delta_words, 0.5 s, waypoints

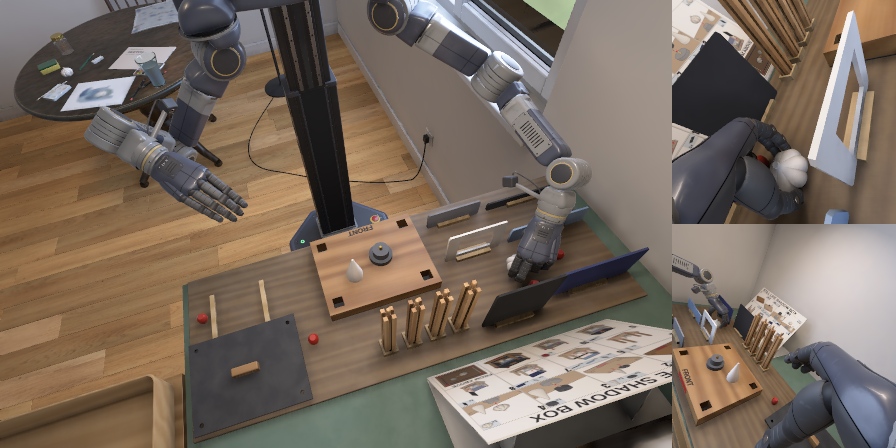R -290 551 482, 41 91 -2, 73 -34 -60, 96, tips 15 -12 123, 21 106 124, 4 106 125, -13 107 122, -28 104 102. L 344 828 449, 1 100 1, 49 -1 87, 48, tips 15 -16 125, 24 -79 126, 6 -79 125, -10 -40 64, -21 -39 58. Base. Camera 1708, -10 80 59, 99 12 0

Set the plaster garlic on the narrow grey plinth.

R right 0 L left 1 up 12 near 1 close 17t501480496i499513498m500511498r500500494l501499496 B500500500
